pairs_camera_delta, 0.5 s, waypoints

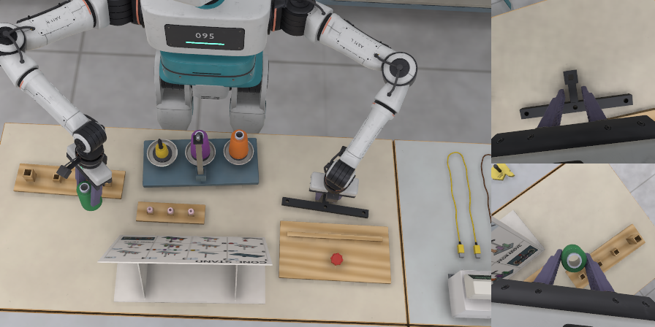R -429 82 1630, -23 56 79, -68 -67 28, 52. L 243 100 1793, -1 28 96, 99 15 -3, 40. Base. Camera 1677, 4 -42 -91

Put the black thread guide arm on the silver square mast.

R: position x=+78 y=-88 z=-19 rotation rx=+0.5 ry=+0.1 rz=+0.1 grip=-9 | L: position x=+0 y=+0 z=-1 rotation rx=-0.1 ry=+0.0 rz=+0.0 grip=-28 | base forward=+0 left=+0 turn_left=+0.0
